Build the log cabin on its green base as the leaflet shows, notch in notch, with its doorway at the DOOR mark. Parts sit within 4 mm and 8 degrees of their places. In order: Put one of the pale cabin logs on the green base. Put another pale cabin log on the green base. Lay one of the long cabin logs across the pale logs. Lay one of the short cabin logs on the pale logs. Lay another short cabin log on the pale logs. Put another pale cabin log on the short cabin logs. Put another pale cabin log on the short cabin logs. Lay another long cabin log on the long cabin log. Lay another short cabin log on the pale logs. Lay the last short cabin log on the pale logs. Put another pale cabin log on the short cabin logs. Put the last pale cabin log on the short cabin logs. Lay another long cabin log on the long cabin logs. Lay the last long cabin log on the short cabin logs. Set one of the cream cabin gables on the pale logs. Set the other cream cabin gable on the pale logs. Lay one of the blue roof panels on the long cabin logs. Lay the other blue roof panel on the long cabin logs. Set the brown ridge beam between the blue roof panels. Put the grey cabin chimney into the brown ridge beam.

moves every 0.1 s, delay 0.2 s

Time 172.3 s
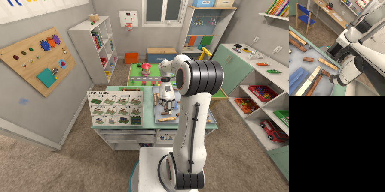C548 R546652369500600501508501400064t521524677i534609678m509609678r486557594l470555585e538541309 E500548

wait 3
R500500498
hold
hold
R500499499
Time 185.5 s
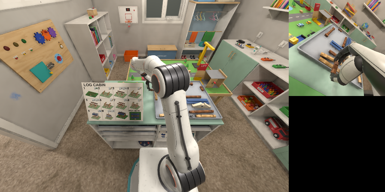C548 R522648410500600499600500500052t521530676i534603678m509603677r486560580l469560573e519548315 E500548

R451498503
R451498503500501501500
R454500503500501501500
R467505501
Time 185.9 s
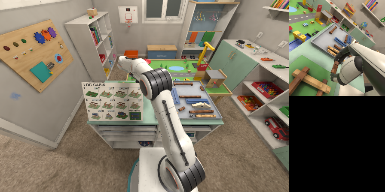C548 R500648413501600500600499498052t521530676i534603678m509603677r486560580l469560573e509556320 E500548

R480509500
R492506500
hold
hold
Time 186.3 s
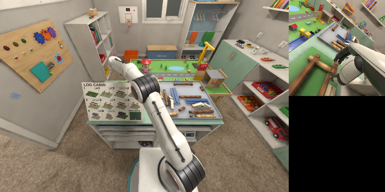C548 R482650415501600500600499497052t521530676i534603678m509603677r486560580l469560573e501565324 E500548

hold
hold
hold
hold
